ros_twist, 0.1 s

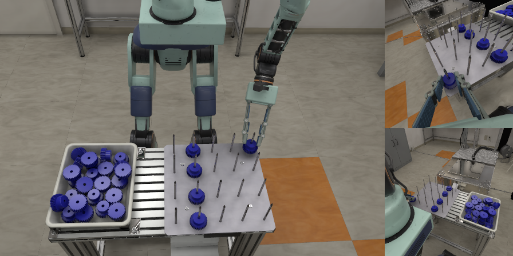R 326 261 62, 69 -18 -70, -25 -97 1, 33. Base. Camera 958 -6 871, -64 6 -76, 5 100 4

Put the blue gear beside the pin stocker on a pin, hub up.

twist: {linear: {x: -0.004, y: 0.002, z: -0.044}, angular: {x: -0.02, y: 0.02, z: -0.02}}
gripper: {position: 0.049}
cmd_vel: {linear: {x: 0.000, y: 0.000}, angular: {z: 0.00}}
